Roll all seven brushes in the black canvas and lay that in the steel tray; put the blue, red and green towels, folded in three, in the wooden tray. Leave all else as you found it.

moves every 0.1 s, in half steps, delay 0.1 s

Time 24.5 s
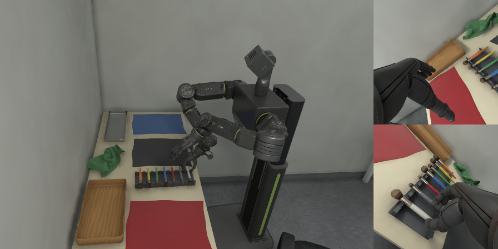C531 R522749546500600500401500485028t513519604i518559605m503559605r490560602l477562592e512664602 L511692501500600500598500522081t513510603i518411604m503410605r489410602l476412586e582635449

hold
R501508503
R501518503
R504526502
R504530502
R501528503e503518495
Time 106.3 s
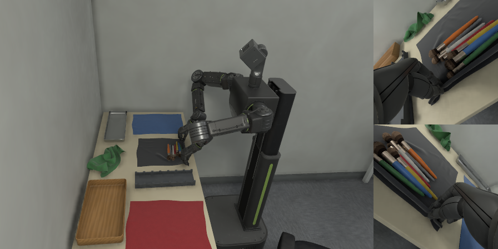C531 R513761630500600500401500486000t512534606i519541605m503539606r489538602l477540591e537680699 L518761578500600500599500514000t512467605i518458605m503461605r490462603l477460592e528673522

R493476496 L496478498
R493472496 L496474498
R490474497 L495474497
R486476497 L488476496
R483478498 L485478494
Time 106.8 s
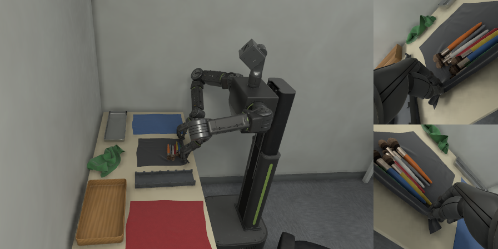C531 R511756629500600500401500486000t512534606i519541605m503539606r489538602l477540591e537677699 L516756578500600500599500514000t512466605i518458605m503461605r490462603l477460592e527669521

R481478497 L482478495
R482476495 L481478497
R482476495 L482478495
R482478495 L482478495e500478496
R480478496 L480478494e500476496
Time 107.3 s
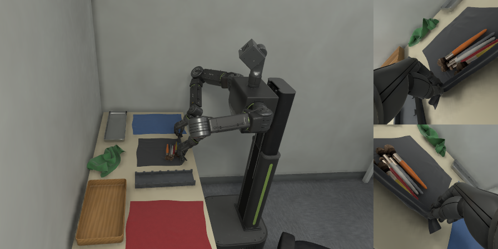C531 R506751629500600500401500486000t513534606i519541605m503539606r489538602l477540591e536674700 L512752577500600500599500514000t512466605i518458605m503461605r490462603l477460592e528665519

R480478496 L480478496e500476496
R480476496 L480476496
R481478497 L482478495
R482478495 L482478495
R484480496e494484499 L484480496
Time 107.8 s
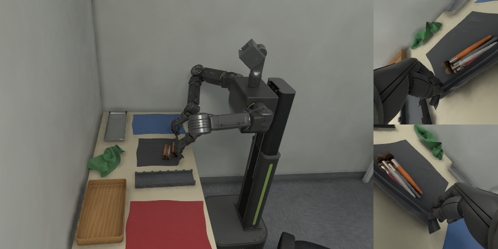C531 R501747628500600500401500486000t513534606i519541605m503539606r489538602l477540591e535671700 L507747577500600500599500514000t512466605i518458605m503461605r490462603l477460592e528660518

Re493486496 L490488497
R496494498 L496494498
hold
hold
hold
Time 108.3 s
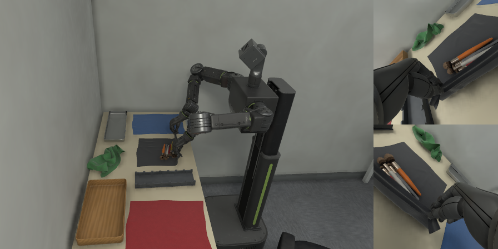C531 R499745628500600500401500486000t513534606i519541605m503539606r489538602l477540591e534669699 L505745577500600500599500514000t512466605i518458605m503461605r490462603l477460592e528658517

hold
L504500497
hold
hold
L504498497
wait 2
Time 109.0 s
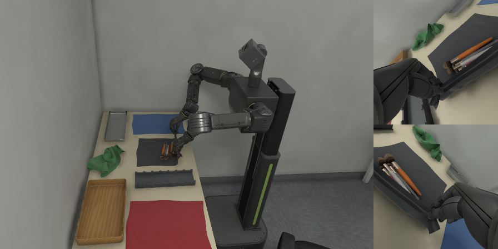C531 R499745628500600500401500486000t513534606i519541605m503539606r489538602l477540591e534669699 L506745576500600500599500514000t512466605i518458605m503461605r490462603l477460592e528658517

hold
R494498499500500496500 L495500497500500496500
R488500498502500492500 L488500496502500492500
R481500497501500489500 L482500495501500489500
R482500495502500488500 L479500493502500488500
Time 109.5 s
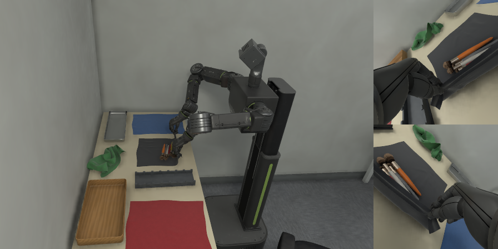C531 R498745628502600500401502486000t512534606i519541605m503539606r489538602l477540591e534668699 L505745576502600500599498514000t512466605i518458605m503461605r490462603l477460592e528658517

R482500495502500488500 L478500495502500488500
R481500497502500488500 L478500495502500488500
R480500496502500488500 L480502496502500488500e500490500
R480500496502500488500 L480502494502500488500
R480500496502500488500 L480502494502500488500
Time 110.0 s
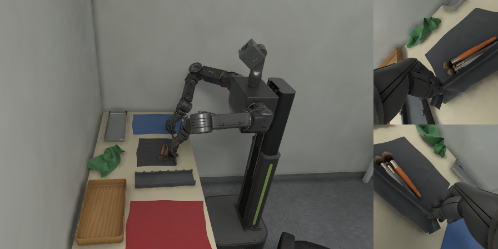C531 R494745627512599502402512486000t513534606i519542605m503540606r489538602l477540591e531666696 L500745576512599502598488514000t512466605i518458605m503461605r490462603l477460592e529657516

R481502497502500488500 L480502494502500488500
R482502495502500488500 L480502494503500486500
R484502496502500488500 L482502495503500486500
R484504496502500488500 L484504496502500488500
R486504497503500486500 L486504497502500488500
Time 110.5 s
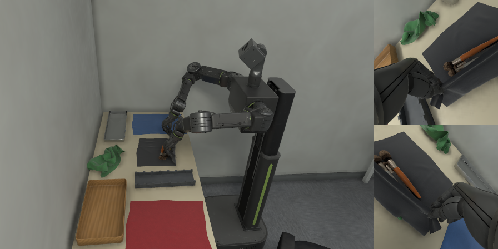C531 R490746626522597503403522487000t512535606i519542605m503540606r489538602l477540591e528665692 L495746575523597504596477514000t513466605i518458606m503461605r490462603l477460592e529656516

R485506499502500488500 L486506497502500488500
R486506497502500488500 L486506497502500488500
R486506497502500488500 L486508497502500488500
R488506498502500488500 L486508497502500488500
R488508496502500488500 L488508496502500488500
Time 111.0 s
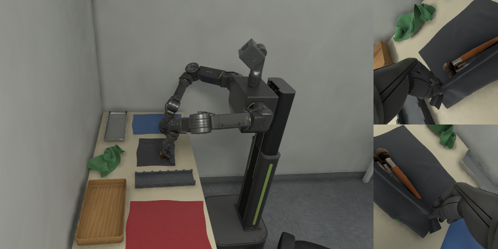C531 R486748626532595505406533487000t512535606i519542605m503540606r489538602l477540591e525665688 L492748575532594505594467513000t513466605i518458606m503461605r490462603l477460592e528658517

R488508496500500487500e483500476 L488506496502500488500
R488508496500500487500 L488506496502500488500
R488508498502500488500 L488508496502502488500
R488508498502500488500 L488510496502500488500e499532506
R488508498502500488500 L488510496502500488500e498536508
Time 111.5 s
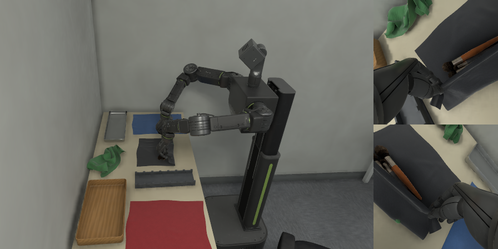C531 R483750626542591506410542487000t512535606i519542605m503540606r489538602l477540591e522665684 L489749574542591506590458513000t513466605i518458606m503461605r490462603l477460592e528662518

R490508497502500488500 L488510496502500488500
R490508497502500488500 L488510496502500488500
R490510497502500488500 L490510497502500488500
R490510497502500488500 L490510497502500488500
R490512497501500489500 L490512497501500489500
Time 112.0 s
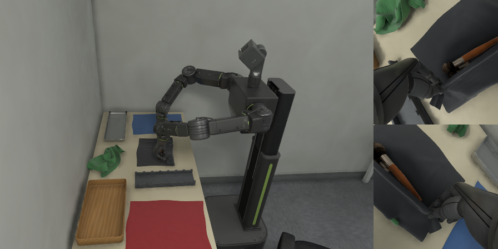C531 R481752625551586507415551488000t512535606i519542605m503540606r489538602l477540591e519667679 L486752574551586507585448512000t513466605i518458606m503461605r490462603l477460592e528668520

R492512498503500490500 L493514496500500491500
R492514498502500492500 L493514496502500492500
R492514498502500492500 L495514497502500492500
R495514497502500492500 L494514499502500492500
R495512497502500492500 L495514497500500491500
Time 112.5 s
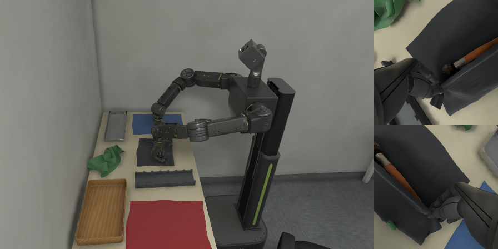C531 R479755625558581508419558489000t512535606i519542605m503540606r489538602l477540591e517670674 L484755573558581509580442511000t513466605i518457606m503461605r490462603l477460592e527673524

L496508498
R500502500499500497500
hold
hold
hold
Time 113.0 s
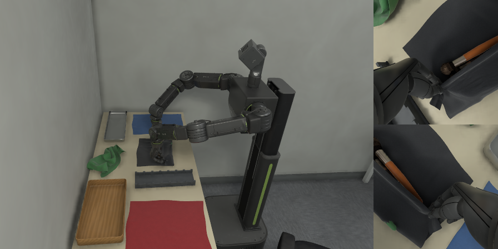C531 R478757625561579508422561489000t512535606i519542606m503540606r489538602l477540591e516672672 L483757573561579509578438511000t513465605i518457606m503461605r490462603l477460592e527675526

hold
R498498499t505537479i496480489m502490493r500502500l500501501 L499500497t505466480i497521489m501509494r500498500l499499500
R495498497t503519491i498494497m501501497r499508501l498508502 L495498497t502483491i499508496m500498498r499490501l497491501
R492498498t501494498i499511500m500514499r499517501l499516501 L493498496t500506499i500490500m500489499r499483501l498483501
R492496498t500482500i500517500m501516500r499518500l501520500e491498482 L490496497t499517500i499483500m500480500r500482500l500477500
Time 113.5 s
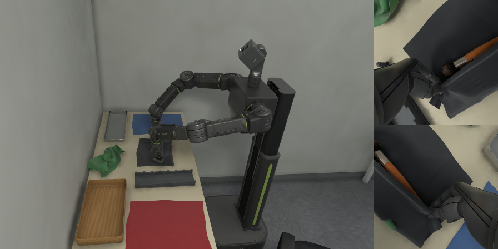C531 R477757625561579508422561489000t512536605i519543606m503542606r489541602l476542592e516672672 L483757573561579509578438511000t513465605i519457606m504459605r489459603l476458592e527675527

R490496497t501479500i499517499m501516500r501511500 L490496497t499520500i499482499m500481500r501489499l502486499
R492496498t500485500i499511499r502508499l501507499 L492496498t500513500i499489499m500489500r501492499l502494499
R495498497t500495500i499503500l501503499 Li500497499m500497500l501499499
Rm500501500
Rt500501500 Lt500500501i500501501
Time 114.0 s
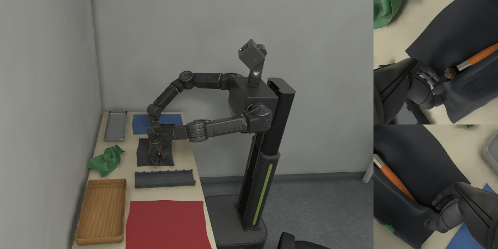C531 R475756624561579508422562489031t513517605i517562605m504561605r490560602l477562592e515672670 L480756573561579509578438511031t513482604i518439605m503439605r490440602l477438592e527676529

hold
hold
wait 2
R504494502500500504500t500505500i500494500m500495500r500496500l500495500 L504496497500500504500t500494500i500507500m500504501r500505500l500505500
R505492503500500509500 L506492497500500509500
R506488505500500513500t500505500i500494500m500495500r500496500l500495500 L508490497500500513500t500494499i500506499m500505500r500505500l500505500
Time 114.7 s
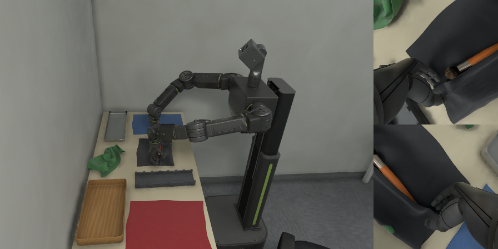C531 R475756624560580508421560489025t513520605i517558606m504558605r490559602l477560592e516672670 L480756573560580508579440511025t513480605i518443606m503441606r490441602l476440592e527676528

R508488506499500515500t500504500i500496500m500495500r500496500l500495500 L511488497499500515500t500498499m500501499r500505500l500504500
R506488505499500515500t500508498i500494498m500498499r500496500 L510488498499500515500t501491498i500506499m500503499r500503500
R508488506499500515500t500501500i500499500m500498500r500499500l500498500 L509488496497500514500t499500500i500501500m500502500
R506488505497500514500t500506498i500496499m500498499r500499500 L509490496497500514500t500495499i500502500m500502500
R506488505496500516500t501514496i500493498m500496499 L509488496499500515500t501485494i499508497m500505498
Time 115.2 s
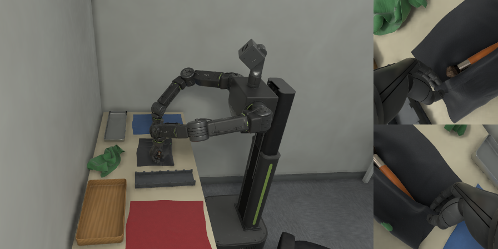C531 R475754626550586508415551488012t513527604i517552605m504553605r490554602l477555592e517669675 L482754572551586507585449512013t513473604i518449605m503446605r490447602l476445592e527671523

R507490504498500517500t500498500i500501500m499500500 L510490498499500515500t500499500i500501500m500501500
R509492505498500517500t499494502m500501501 L511490497498500517500t501494498i500503499m500502499
R512494504498500517500m500502501 L512494499498500517500t499509504i501494502m500499502
R512496504498500517500 L512496499497500519500i500495501m500499501e503502486
R512500502498500517500 L513500500497500519500t499507502e506506485
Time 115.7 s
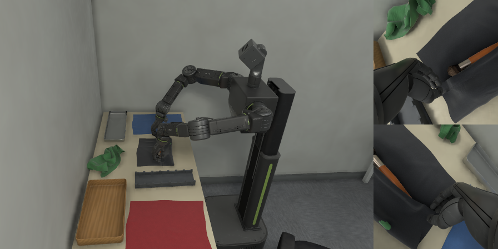C531 R476753627539592506409539487012t512527604i517552605m504553605r490553602l477555592e520666681 L483753572539592506591460513007t513469603i518451605m503448605r490447602l476445592e528667519

R513500500497500519500 L513500500497500519500e504500488
R514500498497500519500 L513502500499500520500
R513502500497500519500 L513502500499500520500
R513502500497500519500 L513502500497500519500
R513502500499500520500e510506515 L513500500497500519500
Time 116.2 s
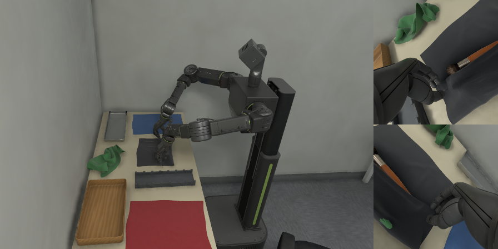C531 R478753627526597504404526487013t512526605i517552605m504553605r490553602l477555592e523667686 L485753572525597504596475513014t512474604i517448605m503447605r490447602l476445592e529667516

R513502500499500520500e510506515 L513502500497500519500
R513502500497500519500e510508512 L513502500499500520500
R513502500497500519500 L513502500499500520500
R513502500497500519500 L513502500497500519500
R513502500499500520500 L513502500497500519500
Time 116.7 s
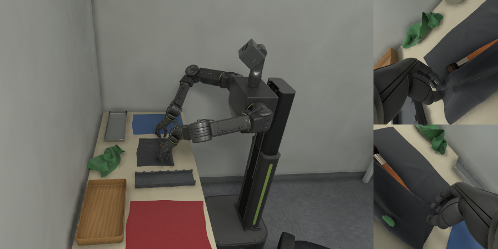C531 R480754628511599502402511486013t512526605i517552605m504553605r490553602l477555592e526668689 L487754572511599502598489514014t512474604i517448605m503447605r490447602l476445592e529667515

R513502500497500519500 L513502500497500519500e499508506
R513502500497500519500 L513504500497500519500e499510506
R513504500497500519500 L513504500498500517500e499510506
R511510501498500517500 L511512501499500515500
R507518499498500512500 L509518500500500513500
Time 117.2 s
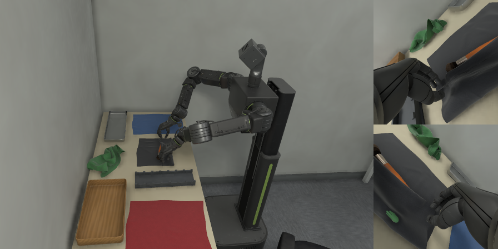C531 R482755628497600500401497486013t512526605i517552605m504553605r490553602l477555592e529672693 L489755573497600499599503514014t512474604i517448605m503447605r490447602l476445592e529669515

R505524498500500509500 L504524500500500509500
R504524497499500506500 L503524499499500506500
R503524499500500504500 L503524499500500504500
R503520499500500504500 L503522499500500504500
R503514499
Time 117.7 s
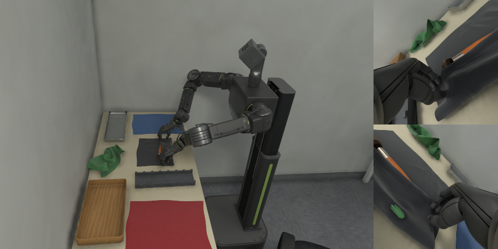C531 R483760628491600499401491486013t512526605i517552605m504553605r490553602l477555592e530677692 L489760573491600499599509514014t512474604i517448605m503447605r490447602l476445592e530674516

R503506499 L503506499
hold
Rt501499500 Lt500502501
hold
Rt501495500i500503500m500503500r500503500l500503500 Lt501506501i500497500m500497500r500497500l500497500
R498502499t501488501i500509500m500508500r500508500l500508500 L499504497t501513500i500491500m500491500r500492500l500491500
R496502498t501480500i500514500m500513500r500513500l500512500 L496504498t501521500i500486500m500486500r500490500l500488500
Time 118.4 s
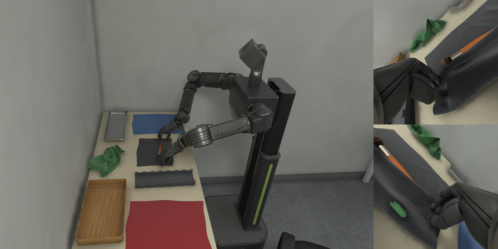C531 R483761628490599499402490486013t512527604i517553605m504553605r490554602l477555592e530678692 L489761573490599499598510514013t512473604i517447605m503447605r490446602l476444592e530676516

R496502500499500497500t501473499i500517500m500516500r500515500l500516500 L495504497501500498500t501529499i500483500m500484500r500484500l500484500
R496504500t502467498i500517500m500517500r500517500l500515499 L496504498t501534497i500482500m500483500r500485500l500484498
R496504500t501470497i500513500m500513500r500513500l501510498 L496506495499500497500t501531496m500488500r500486500l501489498
R496506500501500498500t501477496l500505498 L495506497499500497500t501524496l501494498
R494504499501500498500l500503499e491496491 L495504497t501512497
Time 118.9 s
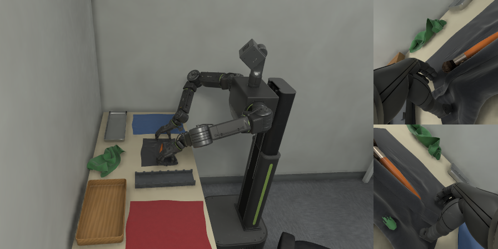C531 R481761628491600498401491486069t514494603i517576605m503576605r490576602l477577591e529678692 L488761573491600499599509514070t513506603i517423605m503424605r490425603l476422591e530675516

R494502499501500498500t500497499 L496502498501500498500t500503499
R495500497t499503501 L496500498t500496501e497494505
R496500498501500498500t499508502 L495500497t499492502
R495500497t499511502 L492498498500500500500t499489502
R494500499501500498500t499512502 L492500498501500498500t499488502
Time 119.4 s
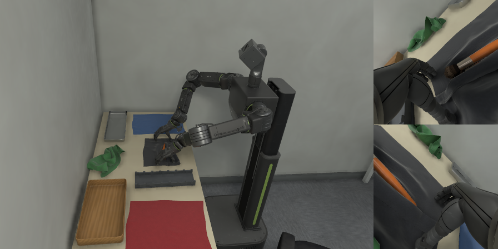C531 R480762627493600499401493486080t513486601i517579605m503579605r490579602l477580590e528677690 L487762572493600499599507514080t514514601i517422605m503422605r490421603l477420590e529674517

R492500498t499510502 L492502498
R492500498 L493502496501500498500
R492502498500500500500 L493502496t500497501
R492502498501500498500t500503500 L492502498t500497501
R492502498t500503500 L494502499498500499500
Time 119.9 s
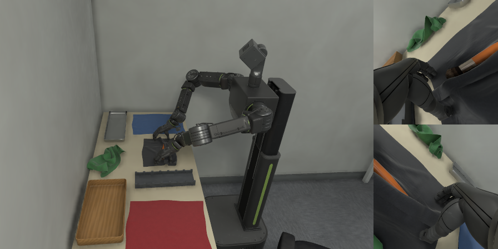C531 R478761627495600499401495486069t512497603i517579605m503579605r490579602l477580590e527676689 L485761572495600500599505514070t513504603i517422605m503422605r490421603l477420590e529674517

R492502498t500503500 L494502499499500497500t499497500
R494502499500500500500t500503500 L495502497t499497500
R494502499t500503500 L495502497t499497500
R496502500500500500500 Lt499497500
Rt500503501 L498502499t499497500
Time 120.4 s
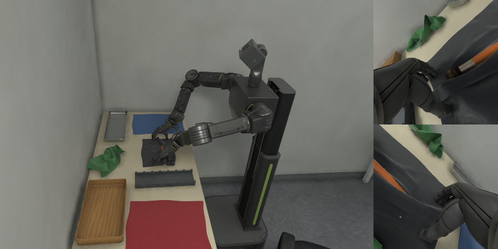C531 R477761627496600500401496486066t513500603i517579605m503579605r490579602l477580590e526676688 L483761572497600500599503514067t513501603i517422605m503422605r490421603l477420590e529674518

Rt500503501 Lt500497500
Rt500504501
L501502498t500497501
Rt499504500
Re515526510 Lt500497501
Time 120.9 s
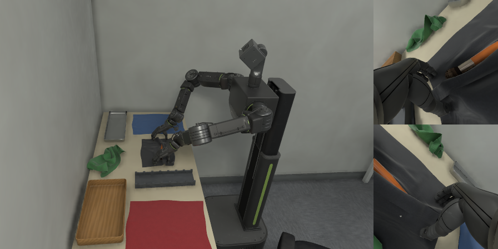C531 R476761627497600500401497486065t513500604i517579605m503579605r490579602l477580590e526676688 L483761572497600500599503514065t512499604i517422605m503422605r490421603l477420590e529674518

R501502498e529550518
Re541568521
Rt500503501e547574518
Re549574514
Rt501502501e550574508
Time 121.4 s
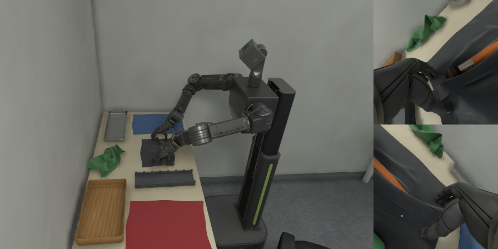C531 R476761626497600500401497486064t512502604i517579605m503579605r490579602l477580590e532685691 L483761572497600500599503514065t513499604i517422605m503422605r490421603l477420590e529674517

R501502503e551576502
Rt501501500e553576494
Re554578488
Re556578480
Rt501500500e558580472
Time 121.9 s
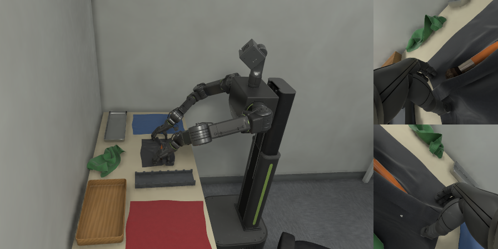C531 R476761627497600499401497486064t512502605i517579605m503579605r490579602l477580590e543701691 L483761572497600500599503514065t513499604i517422605m503422605r490421603l477420590e529674518

Re560582459 Lt500498500
Re561584448
R502502501e563582436
Rt501500500e562580424 Lt500498501
Re561574410
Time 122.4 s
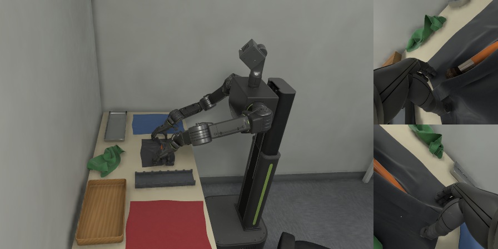C531 R476761627497600499401497486065t513501604i517579605m503579605r490579602l477580590e556719683 L483761572497600500599503514065t513499604i517422605m503422605r490421603l477420590e529674517

Rt500499501e557566401
R504492502e539544421 L504492497
R505478503e519522456 L505478496
R510458498 L508458493500502500500t499500500
R517444489500500504500t500500499 L513442489500506500500t500502500
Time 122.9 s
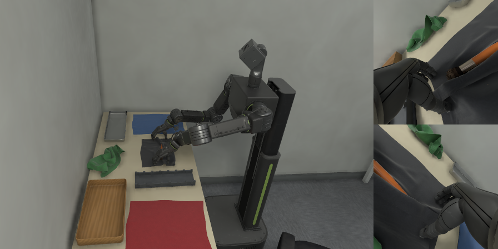C531 R476760627497600499401497486066t513500605i517579605m503579605r490579602l477580590e566731666 L483760572497600500599503514063t513498605i517422605m503422605r490421603l477420590e529673517

R533440472499500511500 L523434478501514498500e510442455
R549444454499500515500 L534432466499524497500
R560450441499500520500 L543434457500530496500
R566456435498500521500 L545438453500532496500e543456414
R571464433497500523500 L544448451500532496500e549470415
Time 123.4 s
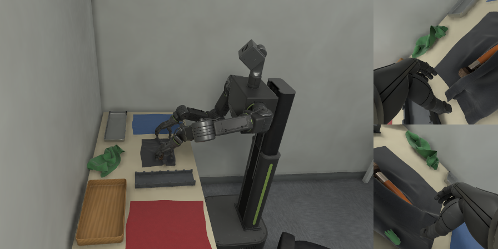C531 R484748620488599499402488486066t513500604i517579605m503579605r490579602l477580590e570733664 L488746566498600500600502502065t513500605i517422605m503422605r490421603l477420590e532661506

R574474433496500525500 L542460450499532497500e551472420
R573486434496500525500e573512473 L539474451501530498500e552482430
R571494438496500525500 L536484453501528498500e551494437
R560500450496500520500e563512479 L529492461501522498500e547508445
R545500462496498516500 L521494473500516500500e536510462
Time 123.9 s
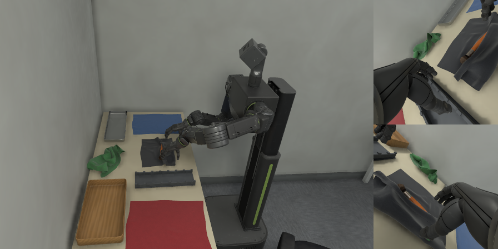C531 R499743606470595496406469487066t513500604i517579605m503579605r490579602l477580590e586735659 L497738556500600501598500478065t513500605i517422605m503422605r490421603l477420590e544656489

R527500478 L513498484e524512476
R512500490500500504500e510502494 L505498494
Re502498496
R502500501500500500500
hold
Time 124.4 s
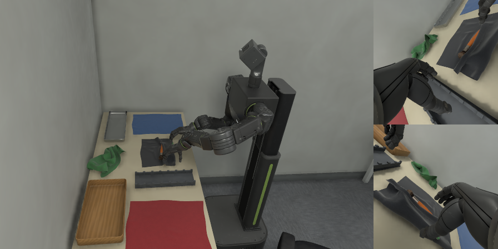C531 R504742600463593495408462487066t513500604i517579605m503579605r490579602l477580590e592736656 L500737552500600501596500471065t513500605i517422605m503422605r490421603l477420590e549657484

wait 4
R501500503 L501498503
hold
R501500503
hold
hold
Rt502501501i500501500
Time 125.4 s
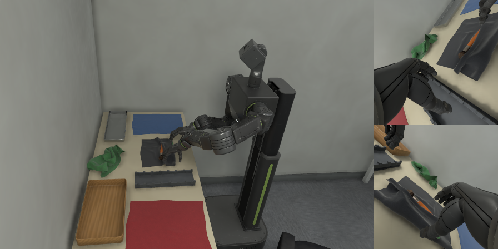C531 R504743600463593495408463487066t513500604i517579605m503579605r490579602l477580590e592736657 L500738552500600501596500471065t513500605i517422605m503422605r490421603l477420590e549657484

Rt522514501i501509498m500506500r499502500
Rt543536492i502521493m500521498r499512499l498504498
Rt544556476i504530486m500533493r497527492l495511494
Rt521565463i504528483m500537485r497533486l492517489
Rt492555465i503518486m500525486r497524487l492521482
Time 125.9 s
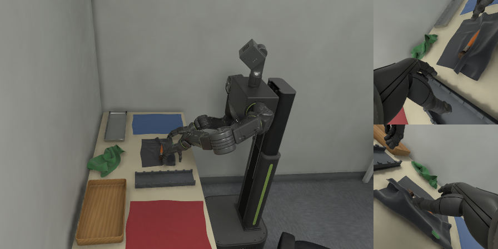C531 R504743600463593495408463487050t561543591i520605595m503606602r488599598l474586587e592736657 L500738552500600501596500471065t513500605i517422605m503422605r490421603l477420590e549657484

Rt487531479r498512491l494514487
Rt487514491i500503496m500507493r499507493l498506494
Rt493505498i500504496m500505495r499506494l499502497
Rt496502500i500502497r500504496
Rt510489507i499496504m500498502r500501499
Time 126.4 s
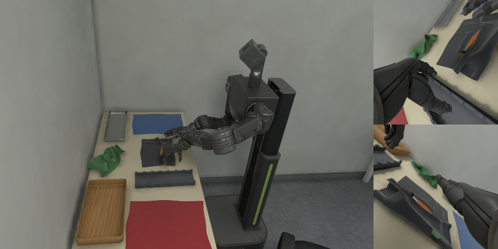C531 R504743600463593495408463487025t549586563i522620583m503628586r485621583l467602574e592736657 L500738552500600501596500471065t513500605i517422605m503422605r490421603l477420590e549657484

Rt517465522i497486513m500486511r501493507l501500500
Rt504440535i496479517m500476516r503485512l503496504
Rt471425535i497479515m500470514r503479514l506494506
Rt450434520i498482510m500477508r503481511l507493506
Rt463460506m500485503r502486507l506492506
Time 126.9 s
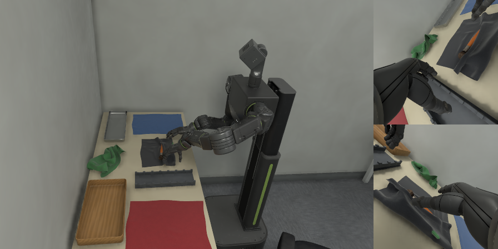C531 R504743600463593495408463487067t546519603i518597601m503599603r488603596l472595580e592736657 L500738552500600501596500471065t513500605i517422605m503422605r490421603l477420590e549657484

Rt482480497r501490504l503495504
Rt491493498l501496503
Rt494504500i500495501m500495500r500492501l501495503 L502498496
Rm500494500r500493501 L502496483
R498500495i500495501m500494501r500494500 L502492465
